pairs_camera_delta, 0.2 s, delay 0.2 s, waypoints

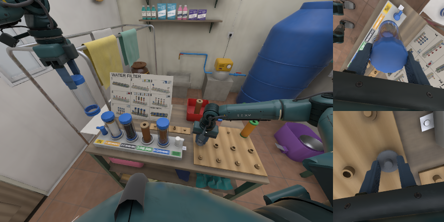R 185 161 600, -1 75 67, -96 -20 20, 30. L -325 -107 397, 0 74 67, -24 -65 72, 57. Base. Head -13 42. Camera 564, 0 -74 -67

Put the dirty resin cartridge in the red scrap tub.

R: position x=-1 y=-30 z=-26 rotation rx=+0.0 ry=-0.1 rz=+0.0 | L: position x=+0 y=-1 z=-1 rotation rx=+0.0 ry=+0.0 rz=+0.3 grip=-10 | base forward=+0 left=+0 turn_left=+0.0
